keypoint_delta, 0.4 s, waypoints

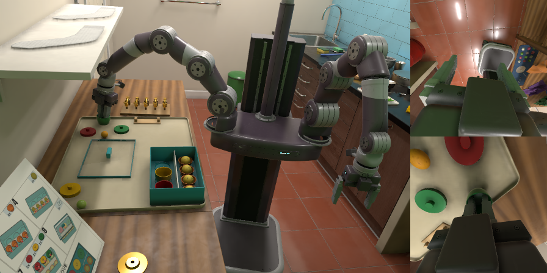R -393 643 1231, -16 99 4, -92 -16 37, 18. L 525 655 780, 0 100 0, -99 0 13, 94. Base. Camera 681, 4 50 87, 100 -8 0

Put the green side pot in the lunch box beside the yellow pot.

R529466471504501499494499498 L500500500500500500500500500 B500500500
